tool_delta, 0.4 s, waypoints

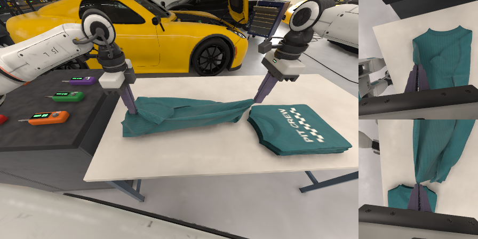R 323 312 383, 1 100 0, 3 0 100, 2. L -182 326 338, 1 100 0, 2 0 100, 4. Base. Head 11 49. Camera 509, 0 75 66, 100 0 0

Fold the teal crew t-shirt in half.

R499475522500501500501 L499501494500500500501
